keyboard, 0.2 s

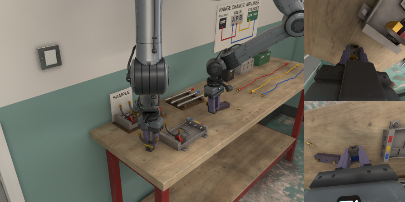R 286 616 1162, 8 100 1, -70 6 -72, 28. L -20 666 952, 0 100 0, 90 0 -44, 28. Base. Camera 692, -1 44 90, 100 3 0

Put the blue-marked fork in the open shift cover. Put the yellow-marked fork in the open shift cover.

R> a25 r3 s12 q17 l1 x27 L> x28
